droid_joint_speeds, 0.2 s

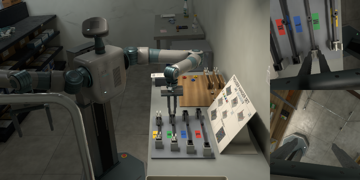R joints 61 124 -42 128 -64 97 -135, 220 -567 283, 0 0 -100, -54 -84 0, 128. L joints 84 42 -83 130 88 -95 36, 458 166 95, 0 0 -100, -79 -61 0, 22. Torso joints 692. Base. Camera 1255 -946 974, -62 63 -47, 74 67 -8

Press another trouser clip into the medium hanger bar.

[0.00, 0.00, 0.00, 0.00, 0.00, 0.00, 0.00, 0.00, -0.01, 0.00, -0.01, -0.01, -0.01, 0.00, 0.00, 0.69, 0.000, 0.000, 0.000, 0.00]
